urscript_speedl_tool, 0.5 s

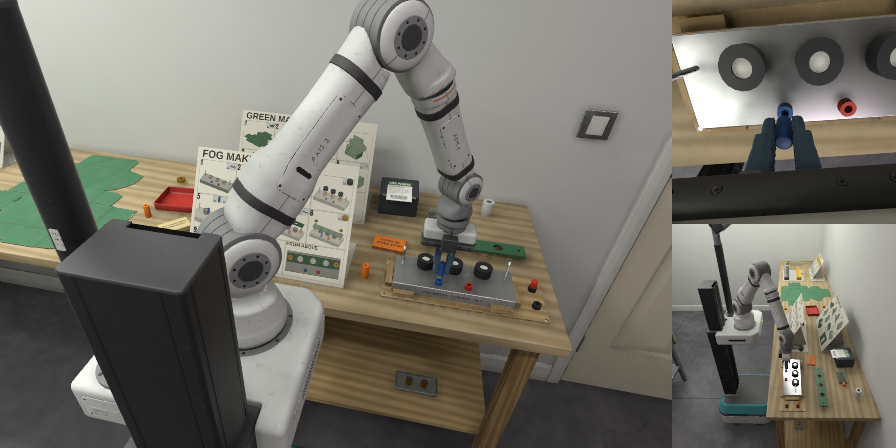R 268 647 760, 0 100 -1, 98 0 -20, 15. Base. Camera 734, 2 57 82, 100 -3 0

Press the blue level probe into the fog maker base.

speedl(in_tool([0.000, 0.001, 0.025, 0.00, 0.00, 0.00]), a=5)
rq_move(255)
set_base([0.000, 0.000, 0.000])
